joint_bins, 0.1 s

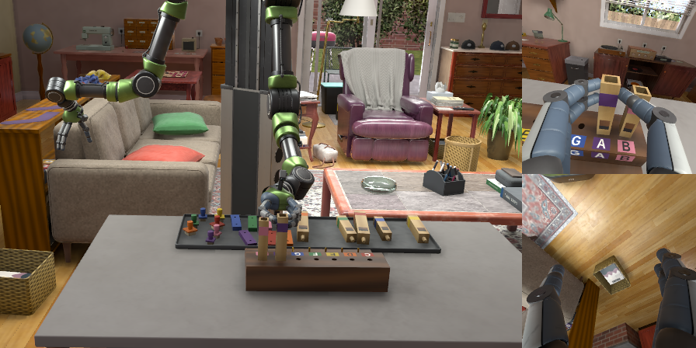R joints 55 13 78 -35 -112 -62, 274 -599 114, 0 0 -100, 100 0 0, 126, tips 0 -75 146, 12 74 147, -12 74 147. L joints 40 11 55 109 -47 -24, 617 554 175, 80 58 -11, 59 -81 4, 20, tips 0 19 144, 12 -18 146, -12 -18 146. Torso joints 786. Base. Camera 1790 1198 722, -81 -49 -31, -53 85 3

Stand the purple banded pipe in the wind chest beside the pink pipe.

128 128 128 128 128 128 255 128 128 128 128 128 128 128 128 128 128 128 128 128 128 128 13 128 135 131 128 122 130 128 121 130 128 128 128 128
